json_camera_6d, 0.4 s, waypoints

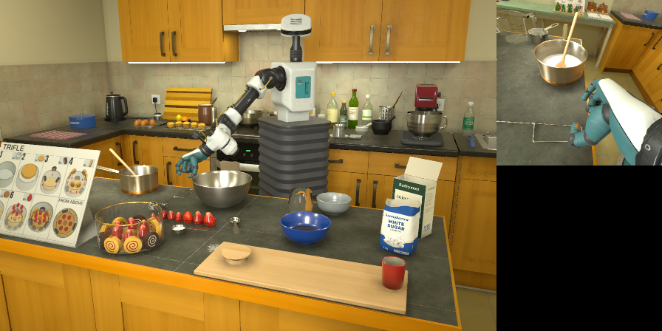R -268 50 1789, -29 95 -12, -76 -16 63, 30, tips 16 16 107, 16 78 107, 6 44 74, -10 40 66, -21 39 60. Base. Camera 557, -1 -97 -25
{"arm": {"position": [-0.268, 0.050, 1.789], "rotation": [-0.581, -0.274, -0.766, -0.759, -0.156, 0.632], "gripper": 0.030, "thumb": [0.016, 0.016, 0.107], "index": [0.016, 0.078, 0.107], "middle": [0.006, 0.044, 0.074], "ring": [-0.010, 0.040, 0.066], "little": [-0.021, 0.039, 0.060]}, "base": [0.000, 0.000, 0.000]}

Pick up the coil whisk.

{"arm": {"position": [-0.268, 0.050, 1.790], "rotation": [-0.581, -0.273, -0.767, -0.759, -0.157, 0.632], "gripper": 0.030, "thumb": [0.016, 0.016, 0.107], "index": [0.016, 0.078, 0.107], "middle": [0.006, 0.044, 0.074], "ring": [-0.010, 0.040, 0.065], "little": [-0.021, 0.039, 0.060]}, "base": [-0.059, -0.046, 0.115]}
